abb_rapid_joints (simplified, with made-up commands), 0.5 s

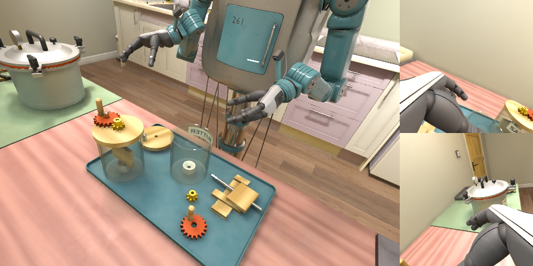R joints -3 15 -30 142 -44 -99 120, 391 -237 288, 82 13 -56, 11 -99 -7, 96, tips 15 -12 123, 21 106 124, 4 106 125. L joints -17 13 -9 135 16 -48 68, 390 120 251, 40 -79 -46, -88 -47 4, 50, tips 15 -1 126, 15 -87 125, 6 -44 74. Torso joints 519. Base. Camera 845 303 532, -69 -41 -60, -58 81 11
T_ROB_R: MoveAbsJ [-2.5,15.5,-30.2,141.5,-43.8,-98.6,120.4], v10, fine, tool0;
T_ROB_R: g_MoveTo 96.0;
T_ROB_R: Set_thumb [15.0,-12.0,123.1];
T_ROB_R: Set_index [21.2,105.6,124.2];
T_ROB_R: Set_middle [4.0,106.3,125.3];
T_ROB_L: MoveAbsJ [-17.4,12.5,-9.0,135.0,16.4,-47.5,67.7], v10, fine, tool0;
T_ROB_L: g_MoveTo 49.9;
T_ROB_L: Set_thumb [15.0,-0.5,126.2];
T_ROB_L: Set_index [15.3,-87.3,125.4];
T_ROB_L: Set_middle [6.0,-43.7,74.4];
Set_torso [518.6];
Set_base [0.0,0.0,0.0];

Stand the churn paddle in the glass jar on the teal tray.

T_ROB_R: MoveAbsJ [3.6,28.1,-22.2,143.8,-9.7,-95.8,97.2], v150, fine, tool0;
T_ROB_L: MoveAbsJ [-4.9,23.5,-16.6,124.8,20.4,-58.2,57.9], v150, fine, tool0;
T_ROB_L: g_MoveTo 24.2;
T_ROB_L: Set_thumb [15.1,-17.0,124.5];
T_ROB_L: Set_index [15.3,-64.7,125.6];
T_ROB_L: Set_middle [6.6,-43.7,74.8];
